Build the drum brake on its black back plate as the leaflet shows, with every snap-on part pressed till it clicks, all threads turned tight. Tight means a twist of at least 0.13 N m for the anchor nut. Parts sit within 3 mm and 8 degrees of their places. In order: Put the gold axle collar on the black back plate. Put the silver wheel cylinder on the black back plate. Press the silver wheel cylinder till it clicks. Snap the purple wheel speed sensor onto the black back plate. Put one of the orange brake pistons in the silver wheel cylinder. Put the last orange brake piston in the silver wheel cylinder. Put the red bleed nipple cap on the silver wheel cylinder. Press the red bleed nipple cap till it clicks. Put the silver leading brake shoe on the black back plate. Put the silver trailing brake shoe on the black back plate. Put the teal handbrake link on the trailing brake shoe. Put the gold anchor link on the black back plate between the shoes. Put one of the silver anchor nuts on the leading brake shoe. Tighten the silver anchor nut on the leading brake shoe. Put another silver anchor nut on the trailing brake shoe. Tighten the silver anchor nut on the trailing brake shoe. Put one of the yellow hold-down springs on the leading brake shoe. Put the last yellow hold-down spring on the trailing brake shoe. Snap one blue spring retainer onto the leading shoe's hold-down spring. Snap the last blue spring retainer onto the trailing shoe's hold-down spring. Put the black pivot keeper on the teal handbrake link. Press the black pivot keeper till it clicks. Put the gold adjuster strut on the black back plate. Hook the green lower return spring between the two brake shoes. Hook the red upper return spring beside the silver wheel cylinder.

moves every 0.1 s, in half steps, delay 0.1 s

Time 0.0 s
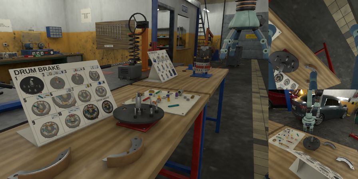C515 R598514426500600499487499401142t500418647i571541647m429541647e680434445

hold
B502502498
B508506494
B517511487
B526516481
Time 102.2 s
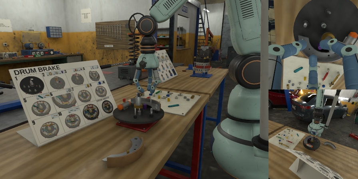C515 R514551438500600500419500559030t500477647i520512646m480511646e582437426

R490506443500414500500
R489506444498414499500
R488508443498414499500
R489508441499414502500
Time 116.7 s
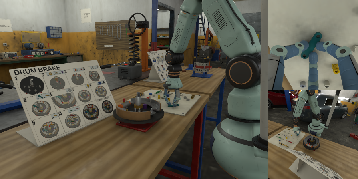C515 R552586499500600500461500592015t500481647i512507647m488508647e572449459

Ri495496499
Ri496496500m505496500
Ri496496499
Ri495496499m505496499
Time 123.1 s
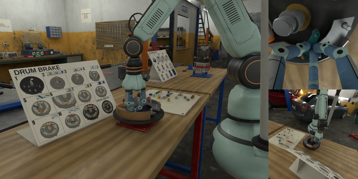C515 R500569433500600504536504407009t500485647i510506646m490506646e560445427

R500490500t500499500
R500470500m497502501
R500450500i501500500m499501500
R502438501
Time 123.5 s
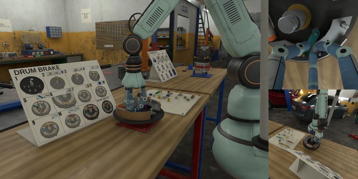C515 R500564433500600504536503407016t500484647i513508647m486508647e564443427

R511434512500508500500t500491500i508505500m493505500
R526436532500520500500i508505500
R542448550500532500500
R554466566500540500500
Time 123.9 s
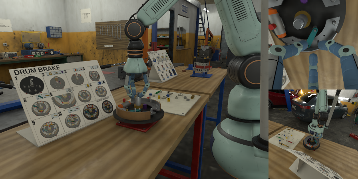C515 R502552436500600503529503404027t500477647i518511647m482511647e573440427

R565482578500548503500
R573496587500556503500m499500500
R578506591500558500500
R578512594500560500500
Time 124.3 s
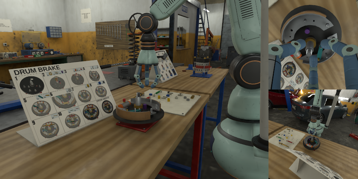C515 R518547455499600502488502401034t500475647i521513647m479513647e586436428

R577516592500558500500
R578520591501558498500
R580520592501560498500
R578520594502560501500
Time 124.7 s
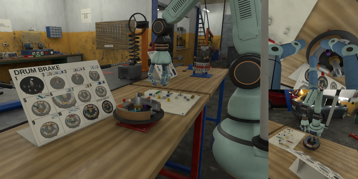C515 R535551476500600501446501416034t500475647i521513647m478513647e587436430

R578522594502558501500
R580522595501560498500
R578520594501560498500
R578520594501558498500
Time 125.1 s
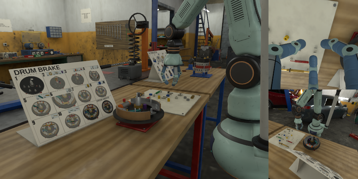C515 R552555496499600501414500449034t500475647i521513647m478513647e585438439

R578522594501558498500
R580524595500560500500
R577528592500558500500
R575532591501556498500
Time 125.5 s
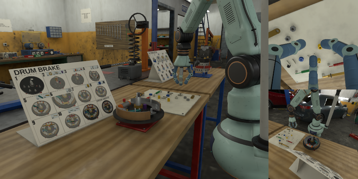C515 R569559516499600500400499491034t500475647i521513647m478513647e586443454

R569536583501552498500
R561538571501546498500
R550546559501538498500
R543558551501532498500
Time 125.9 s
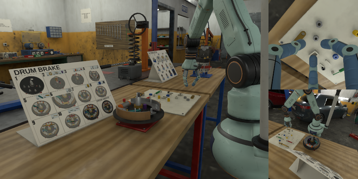C515 R583567533499600500404500528034t500475647i521513647m478513647e589450469

R532562537501522498500
R514552517501510498500
R502536504
R498516499
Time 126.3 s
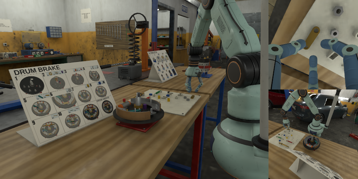C515 R589579540500600500409500541034t500475647i521513647m478513647e590457478

R500504500502500501500
R500500500
hold
R498506499
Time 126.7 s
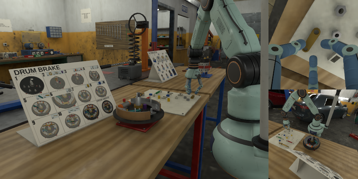C515 R589580540500600500409500541034t500475647i521513647m478513647e590457478

R499520502
R499526502
R499524502
R500516500
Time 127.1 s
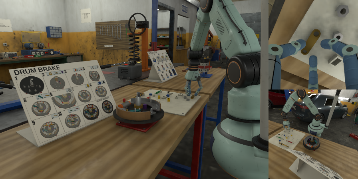C515 R589584540500600500409500541034t500475647i521513647m478513647e590459481

R500506500
hold
R500502500t500505500i496497500m505497500
hold
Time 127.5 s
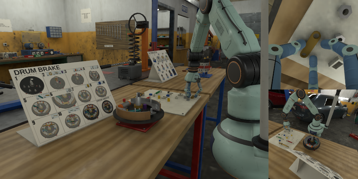C515 R589586540500600500409499541033t500476647i521512647m479512647e590460481

Rt500505500i496497500
Rt500506500i495497500m505497500
Rm505497500
Rt500500499i495497500m505497500
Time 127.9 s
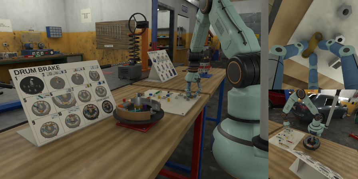C515 R589585540500600500409500541021t500481647i516510647m484509647e590460481

Rt500499499i495497499m505496499
Ri495496499m506496499
Ri495497500
Ri496497500m505497500
